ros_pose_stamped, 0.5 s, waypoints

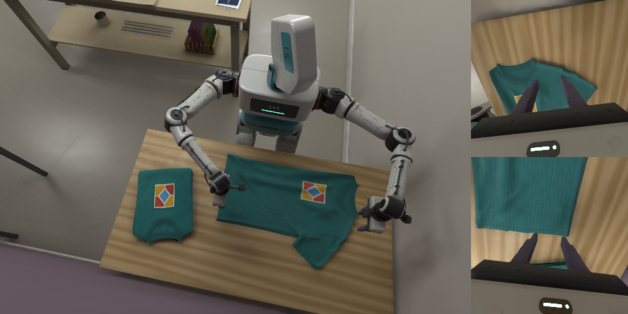R 522 -144 128, 0 0 -100, 100 3 0, 60. L 504 453 178, 0 0 -100, 100 3 0, 58. Base. Camera 825 -18 1384, -38 -8 -92, -21 98 0
right_pose: {position: {x: 0.5224, y: -0.1437, z: 0.1276}, orientation: {x: -0.697, y: -0.717, z: 0.000, w: 0.001}}
right_gripper: {position: 0.0603}
left_pose: {position: {x: 0.5039, y: 0.4527, z: 0.1776}, orientation: {x: -0.695, y: -0.719, z: 0.000, w: 0.001}}
left_gripper: {position: 0.0583}
base: {forward: 0.0000, left: 0.0000, turn_left: 0.000}

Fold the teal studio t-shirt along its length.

right_pose: {position: {x: 0.5290, y: -0.1426, z: 0.0148}, orientation: {x: -0.697, y: -0.717, z: 0.000, w: 0.001}}
right_gripper: {position: 0.0608}
left_pose: {position: {x: 0.5106, y: 0.4493, z: 0.0156}, orientation: {x: -0.695, y: -0.719, z: 0.001, w: 0.001}}
